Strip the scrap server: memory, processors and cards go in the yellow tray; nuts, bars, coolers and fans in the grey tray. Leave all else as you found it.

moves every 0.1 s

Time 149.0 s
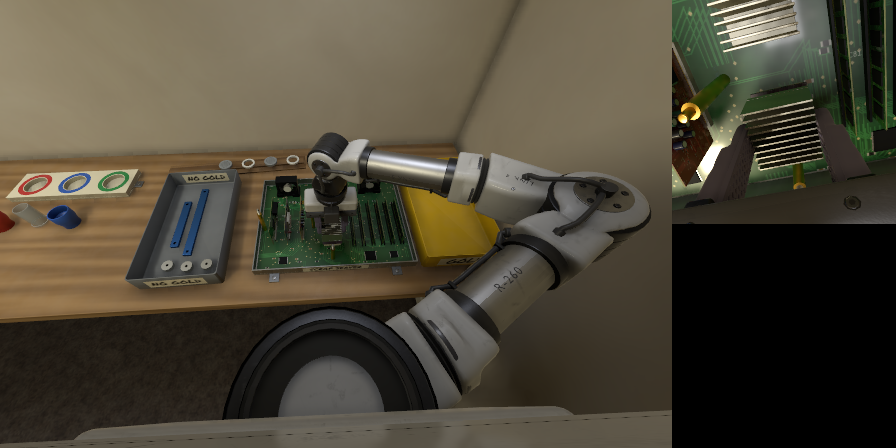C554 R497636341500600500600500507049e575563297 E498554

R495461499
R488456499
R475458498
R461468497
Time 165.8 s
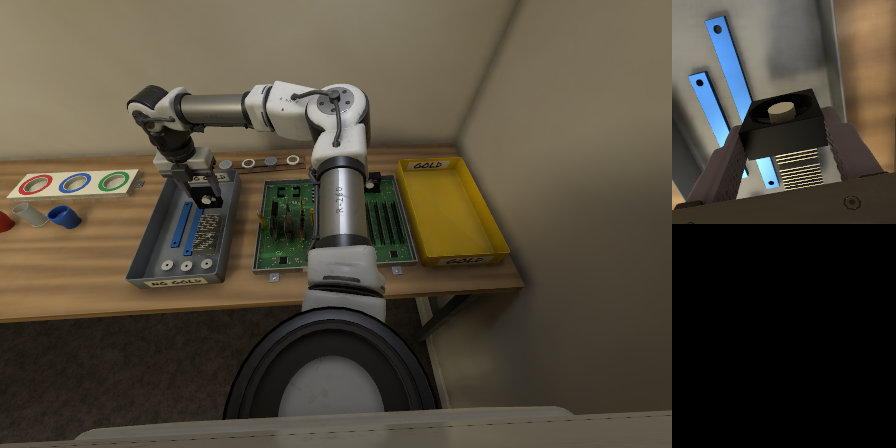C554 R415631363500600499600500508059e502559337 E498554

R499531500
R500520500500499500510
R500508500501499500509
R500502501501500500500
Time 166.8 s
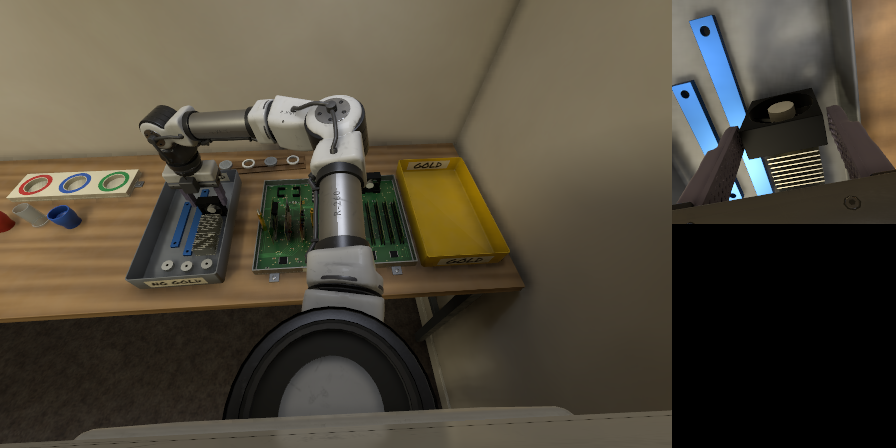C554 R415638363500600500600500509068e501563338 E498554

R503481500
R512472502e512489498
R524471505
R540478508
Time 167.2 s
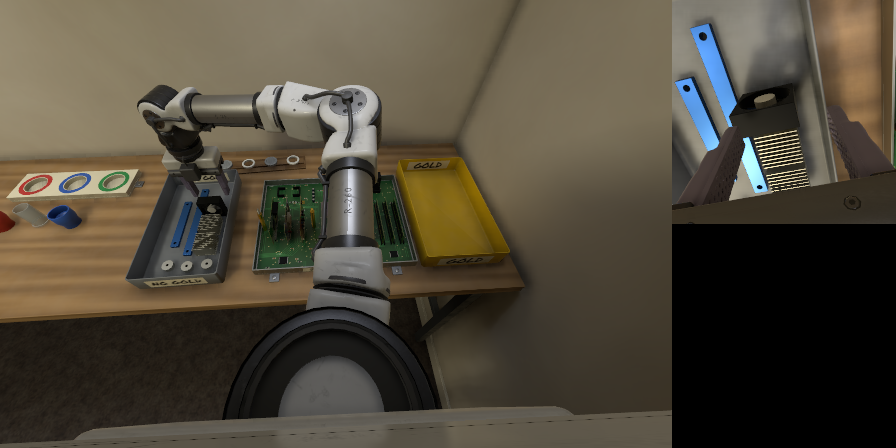C554 R421627364500600500600500509068e506559337 E498554

R551488510
R557495512
R558498512499500499503
R558499512
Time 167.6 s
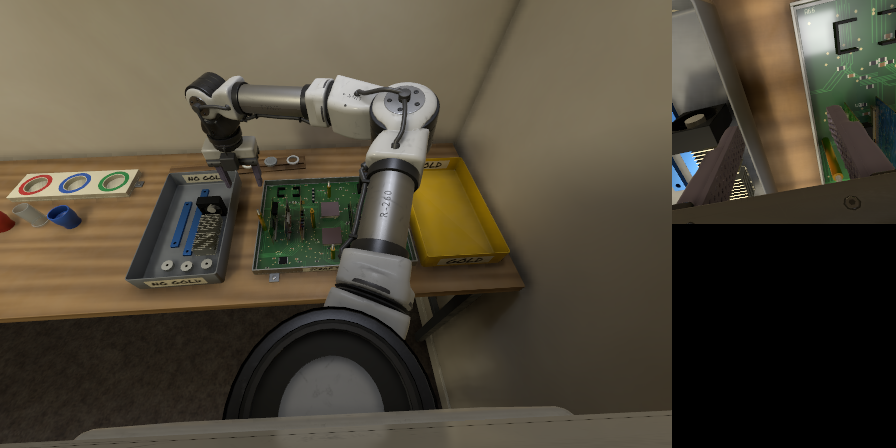C554 R444625369500600500600500509068e524556333 E498554

R558499511
R558498511500501500500
R558498511
R557498512
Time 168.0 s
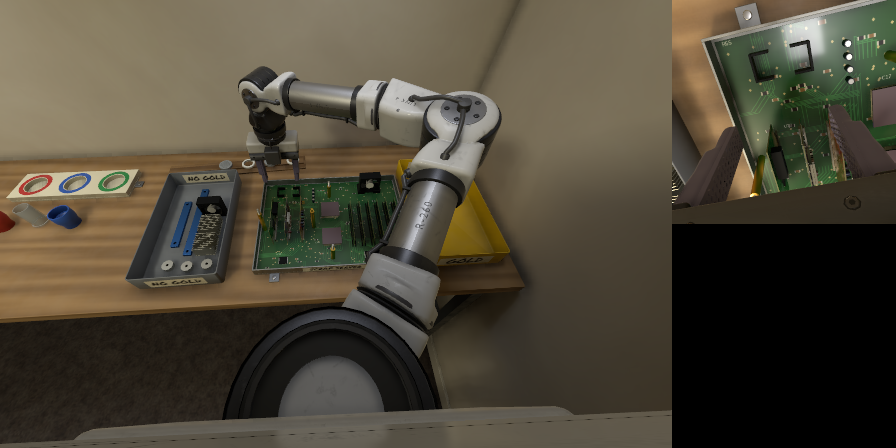C554 R467624373500600500600500508071e541556326 E498554

R557499512
R558499512
R558499512500500500503
R558498512
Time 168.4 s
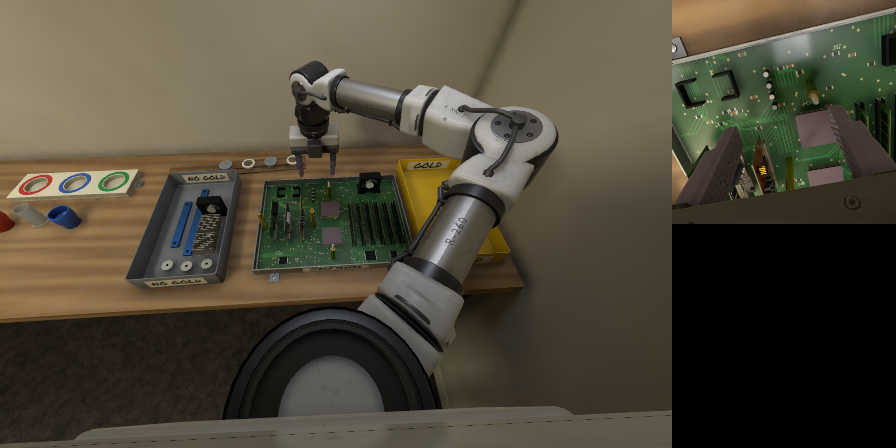C554 R490624378500600499600500508071e555556317 E498554

R558498512501501499500
R558498512
R557499512
R554501511
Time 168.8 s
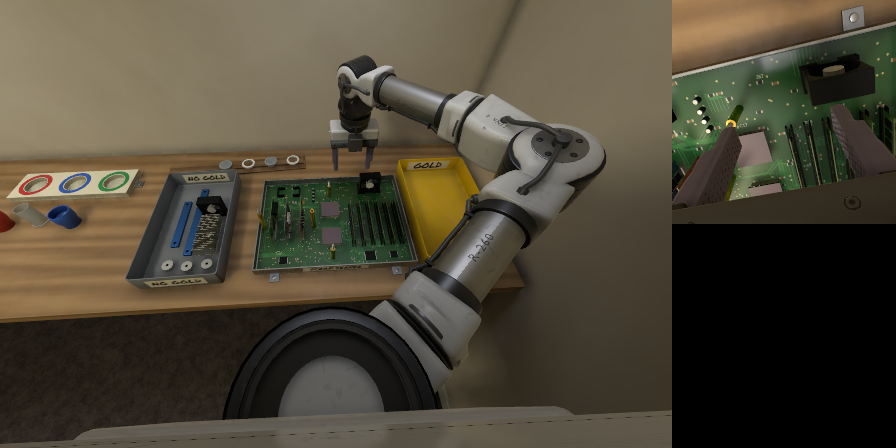C554 R513623383500600500600500507074e564556309 E498554

R547504509
R532508506500500500500
R516510504
R505507502
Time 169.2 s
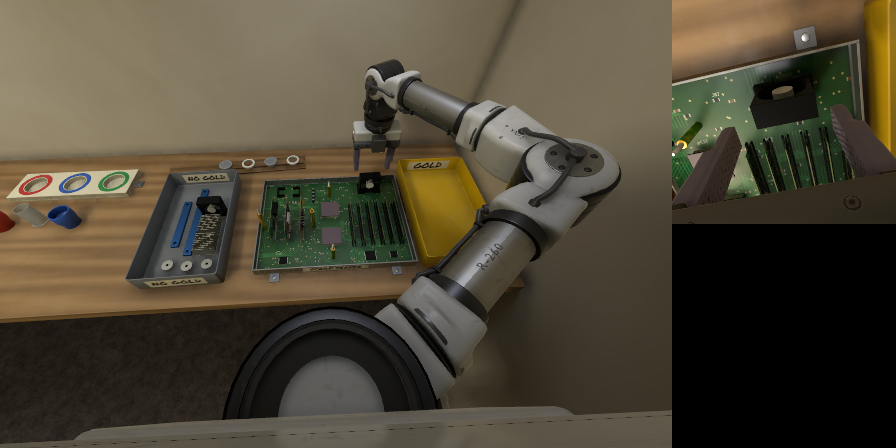C554 R525626385500600500600500507074e568559305 E498554

hold
hold
hold
R499508500
R499516499
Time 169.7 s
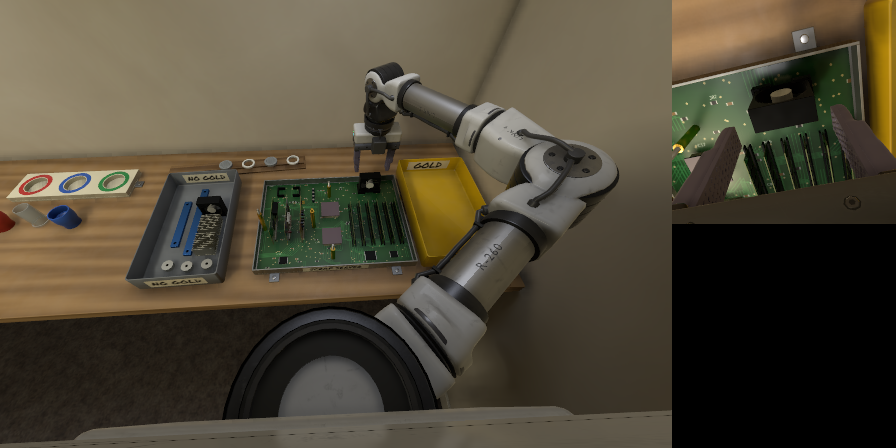C554 R525628385500600500600500507074e568559306 E498554

R500523499
R500523500
R500518500
R500512500
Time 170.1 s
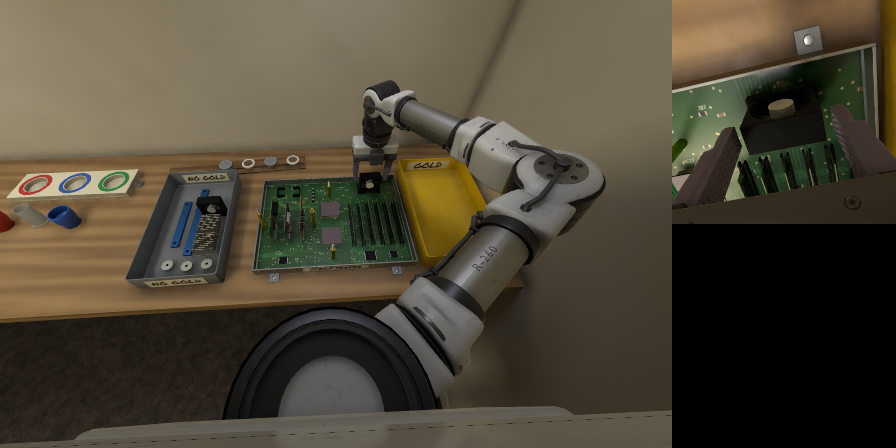C554 R525636385500600500600500507074e568563306 E498554

hold
hold
hold
R500500500500500500460
R500500500500500500460
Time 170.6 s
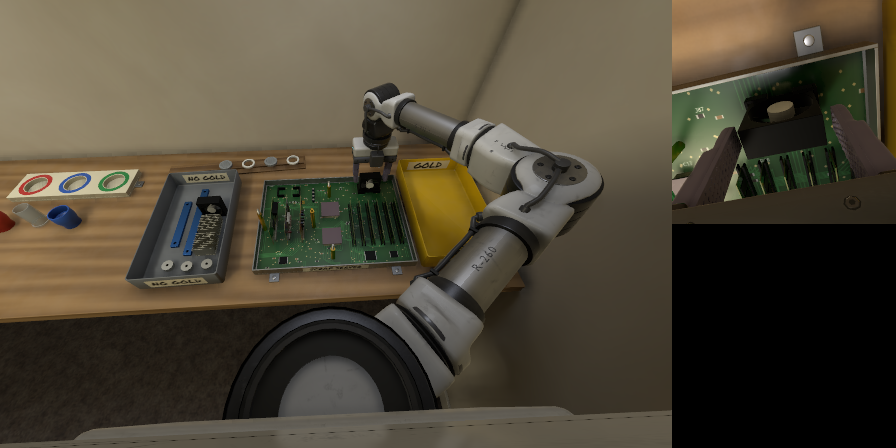C554 R525637385500600500600500507074e568564306 E498554

R500500500500500500460
R500500500500500500460
R500500500500500500460
R500500500500500500490
R500500500500500500490
R500500500500500500490
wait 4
R500493500
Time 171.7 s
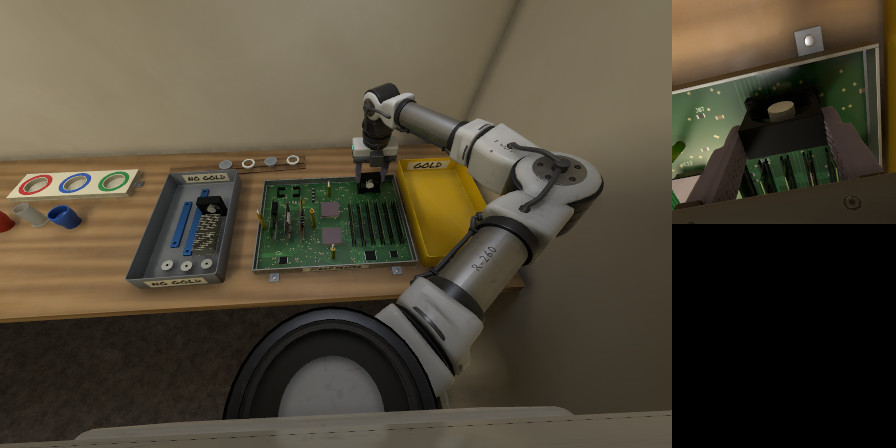C554 R525637385500600500600500507059e568564306 E498554

R500485500
R498473500
R494464499
R482464498
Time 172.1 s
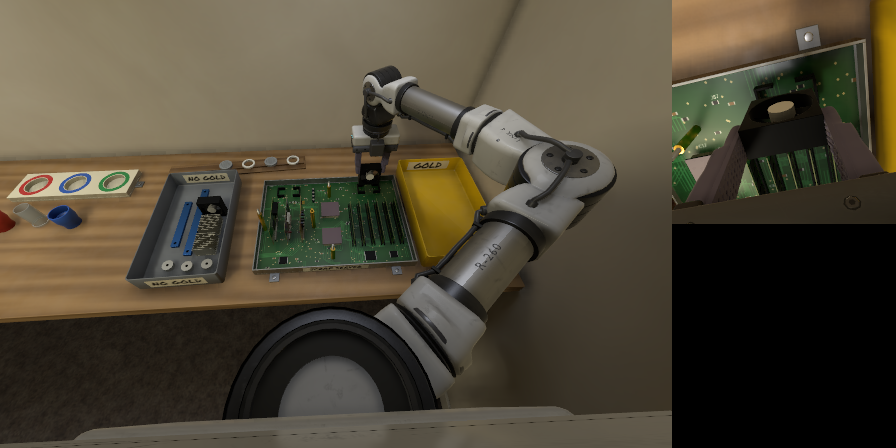C554 R523627385500600500600500507059e568560306 E498554

R467463496499500500500
R453469494e483486514
R445479493
R441490493
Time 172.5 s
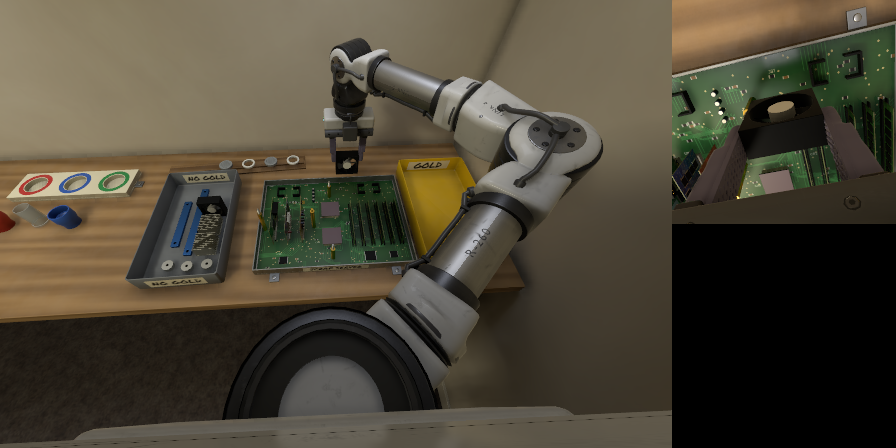C554 R505616383501600500600499507059e561554311 E498554

R440495493
R439497493500499500500
R439498493
R439498493
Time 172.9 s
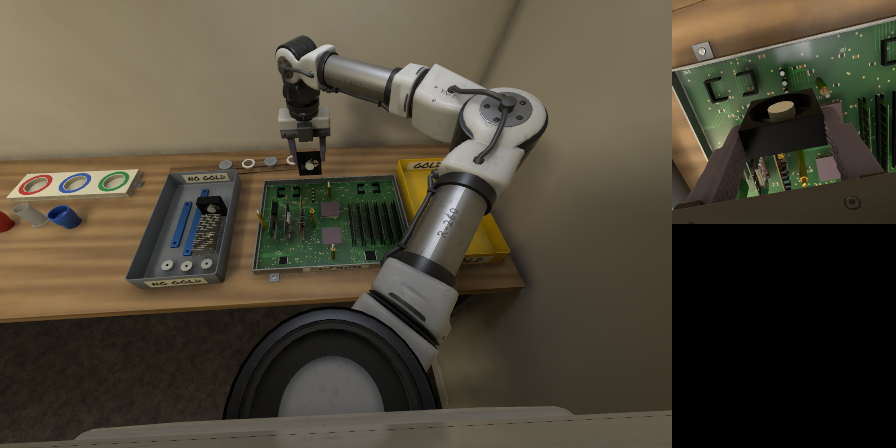C554 R480614380501600500600499508059e550551320 E498554

R440498493
R440498494
R440498493500500501500
R439498493
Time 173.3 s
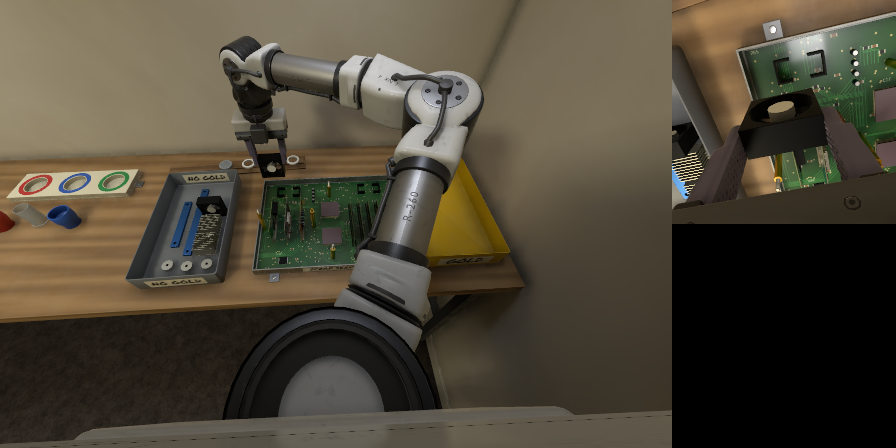C554 R456614377501600500600499508059e534550328 E498554

R439498493
R439499493
R440502493
R442509493
